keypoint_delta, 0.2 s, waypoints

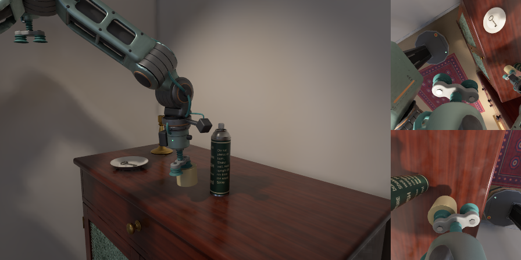R -33 219 651, 8 99 7, -46 9 -88, 0. L -409 -88 714, 3 100 -3, 100 -3 -1, 40. Camera 303, 0 18 98, 100 -1 0

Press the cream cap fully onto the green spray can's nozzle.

R480462492527494510528498510 L498499500501501499501501499
